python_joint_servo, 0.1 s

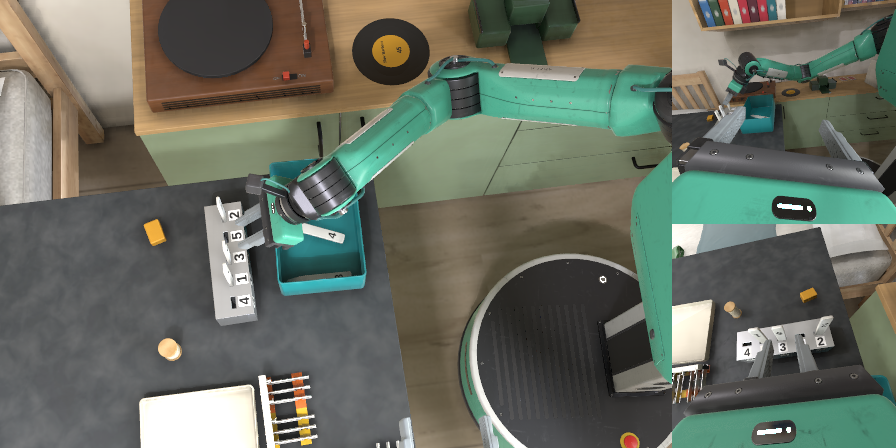R joints 59 25 -49 89 -148 77 38, 788 -141 155, 69 9 -71, 13 -99 -1, 32. L joints 26 32 6 118 -68 86 -52, 489 205 295, 5 -98 -17, -97 -1 -26, 110. Torso joints 592. Camera 644 269 1338, -1 -33 -94, -100 4 0
right.servo_j([1.031, 0.432, -0.862, 1.549, -2.591, 1.345, 0.662])
right.gripper.move(0.032)
left.servo_j([0.445, 0.552, 0.098, 2.053, -1.181, 1.501, -0.910])
left.gripper.move(0.110)
torso.move(0.592)

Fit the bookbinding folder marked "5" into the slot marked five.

right.servo_j([1.034, 0.416, -0.869, 1.549, -2.602, 1.353, 0.673])
